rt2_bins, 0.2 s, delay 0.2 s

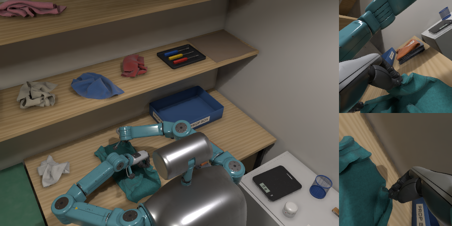R 686 -9 62, 9 -31 -95, 100 1 9, 0, tips 16 40 125, 22 50 126, 4 45 124. L 439 -10 100, 2 -37 -93, -27 89 -36, 0, tips 12 -41 124, 21 -46 124, 3 -51 125. Base. Camera -444 472 1311, 63 -43 -65, -53 -84 4

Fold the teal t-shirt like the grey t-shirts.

0 128 134 124 122 127 128 254 128 128 128 128 128 128 128 128 128 128 139 119 122 128 128 255 128 128 128 128 128 128 128 128 128 128 128 128
